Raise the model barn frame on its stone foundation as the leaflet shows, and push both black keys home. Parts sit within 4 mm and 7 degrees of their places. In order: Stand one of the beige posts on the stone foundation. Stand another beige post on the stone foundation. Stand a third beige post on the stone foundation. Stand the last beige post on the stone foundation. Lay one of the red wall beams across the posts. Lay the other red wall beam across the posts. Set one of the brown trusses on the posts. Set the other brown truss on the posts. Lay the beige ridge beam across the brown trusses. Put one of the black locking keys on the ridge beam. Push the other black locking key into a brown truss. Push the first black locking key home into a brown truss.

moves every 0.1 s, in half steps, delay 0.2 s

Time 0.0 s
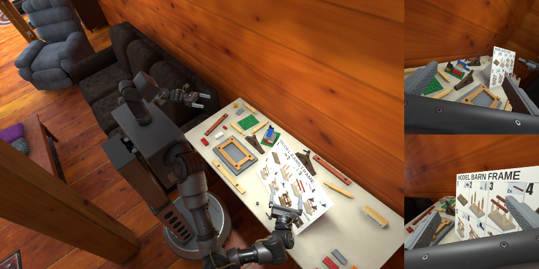C551 R555778362528507596595512471110e472757288 L463770523593507464467478408110e346775514

hold
B503500495
B510500483
B520499466
R504502500 L508502502 B529499451
B537498440
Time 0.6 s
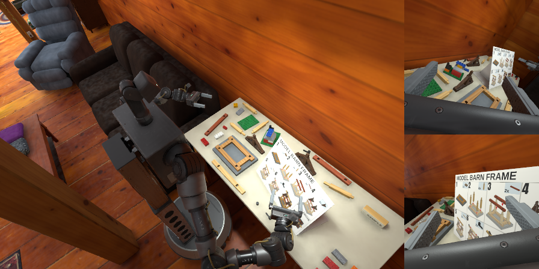C551 R555778357533507594593512466110e469757287 L471770522591507460462478410110e355775519

B542498433
R501502498 L503500499 B544497428
B542497431
B538498436
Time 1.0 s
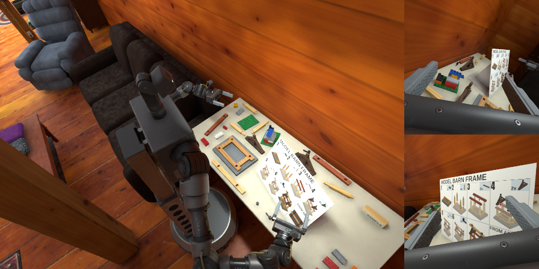C551 R559778338550507586585512449110e460757285 L507771516582507443446478419110e392775534

L498500498 B531498450
B523499462
R496498502 L494498501 B514499478
hold
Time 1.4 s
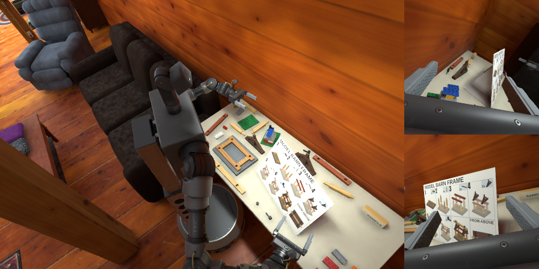C551 R559779321563507577576513436110e452756285 L536771505572507431434478429110e425775542

R498498504 L494498504
R498498502
hold
hold
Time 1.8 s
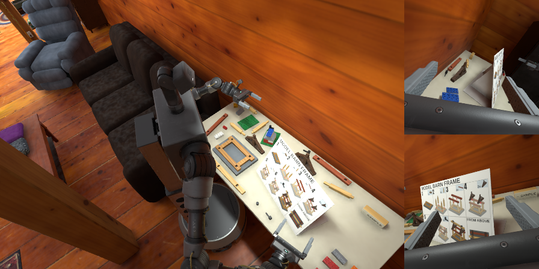C551 R558778321564507576576512436110e452757285 L537770504571507430433478429110e427775542

hold
hold
hold
L507488513501502510460
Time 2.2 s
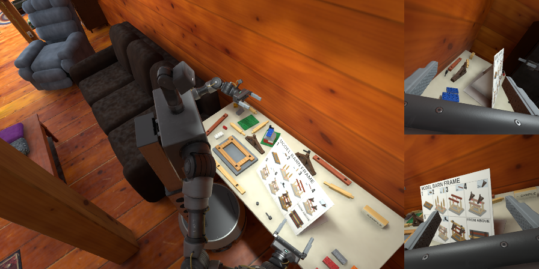C551 R558778321564507576575512436110e452757285 L537771504571507430433478429110e427775542

L518478527504504524460
L529468542511510543460
L528466550518516555460
L516464553530522558461e611358604
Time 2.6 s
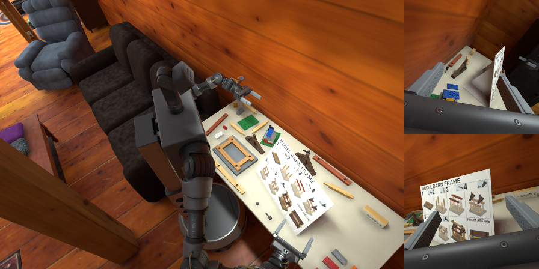C551 R558778320564507576575512436110e452757285 L540767509567520428435469431076e434768551

L497474548536524553500e604358580
L476490530541526545500e588374555
L457508507541528539500e569392537
L450524494544530533500e554394528
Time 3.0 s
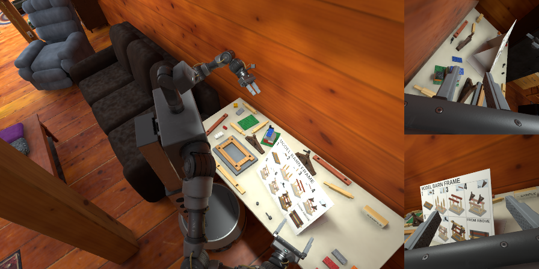C551 R558778321564507576575512435110e452757285 L541762518540557429437461433037e455741568

L452532492546528531500e555390520
L456538495548528530500e564388509
L460542497552526528500e571392495
L464542501560524524500e588394478
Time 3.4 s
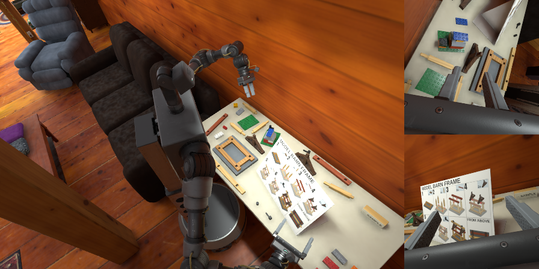C551 R558778321564507576575512436110e452757285 L531768517512583446432467434037e467720572

L466540503562524527500e603392457
L466540505564524533500e626392429
Re500500500 L463546509565522537500e638412400
L459560509567522537500e642444374
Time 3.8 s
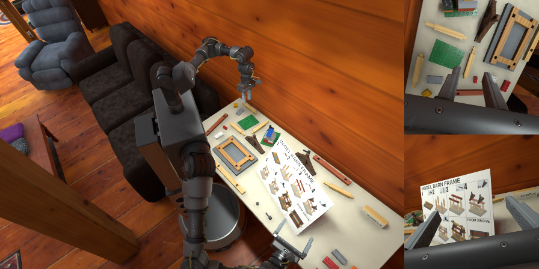C551 R558778321564507576575512435110e452757285 L524777517488598485426481435037e487698564

L456578505566520529500e633484357
L454592499557514514500e611510360
L452608494544508505500e588538372
L452616492522502500500e552566416
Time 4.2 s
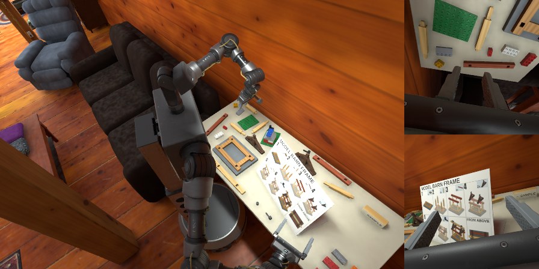C551 R559778320564507576575513435110e452757285 L516791518470590531420494440037e513692537

L459614489
L463612489500500500500e501600486
L470598494e495592492
L482572499
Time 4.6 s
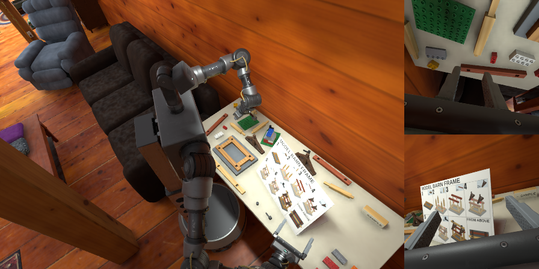C551 R558778321564507576575512436110e452756285 L507815516470586540420500440037e520709525

L492544501
L496520502
L498506500
hold
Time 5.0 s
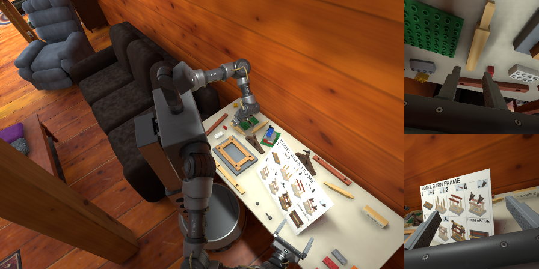C551 R558778320564507576575512436110e452757285 L505826516470586541420500440037e519718524

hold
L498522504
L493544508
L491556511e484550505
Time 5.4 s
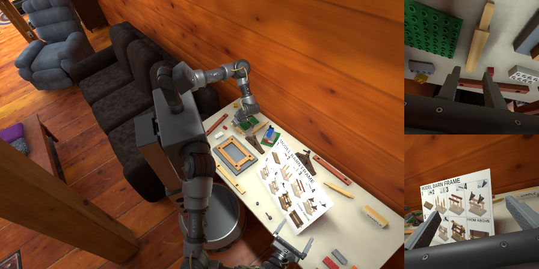C551 R558778320564507576575512436110e452757285 L505827516470587540420500440037e518719524

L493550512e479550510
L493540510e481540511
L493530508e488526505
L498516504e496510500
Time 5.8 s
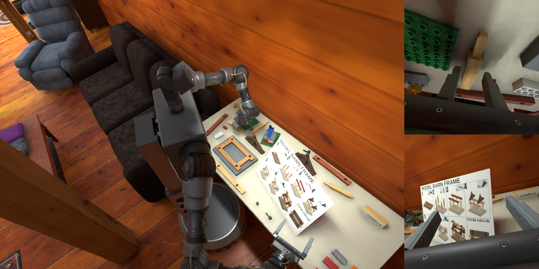C551 R558778321564507576575512436110e452757285 L503837518470586540420500440037e515729525

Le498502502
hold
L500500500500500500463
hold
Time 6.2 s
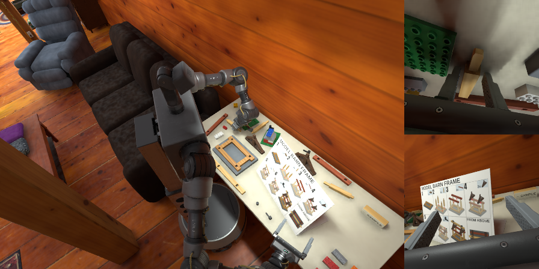C551 R558778320564507576575512436110e452757285 L503839518470587540420500440037e514731525

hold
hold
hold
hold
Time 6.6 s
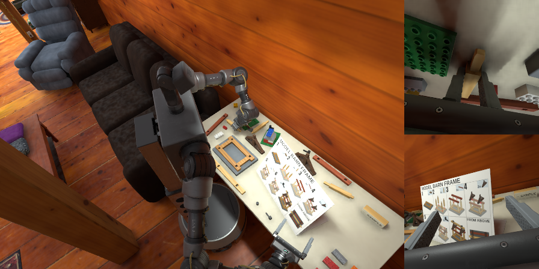C551 R558778321564507576575512436110e452757285 L503839519470586540420500440021e514731525

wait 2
L500476500
L500452494496500498500
L508430471485500487500
L517424439472500476500
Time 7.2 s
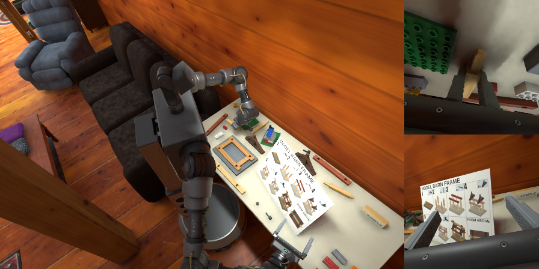C551 R558778321564507576575512436110e452757285 L503835518471587540420500440021e515727527

L525434404454502465500
L531450382441502456500e443480590
L533462380433504451500e416512604
L532464386431504451500
